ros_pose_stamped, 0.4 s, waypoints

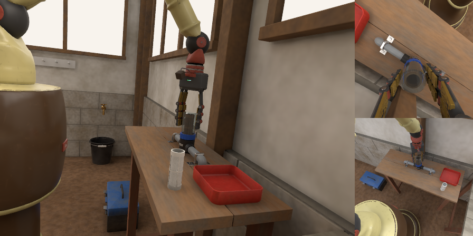R 618 1 113, 0 -1 -100, -64 77 0, 61. Camera 364 -792 270, 25 95 -17, 97 -24 10
pose: {position: {x: 0.6181, y: 0.0005, z: 0.1125}, orientation: {x: 0.343, y: -0.939, z: 0.002, w: 0.003}}
gripper: {position: 0.0605}

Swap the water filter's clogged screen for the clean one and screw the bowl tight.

pose: {position: {x: 0.6177, y: 0.0010, z: 0.1120}, orientation: {x: -0.087, y: -0.996, z: 0.002, w: 0.004}}
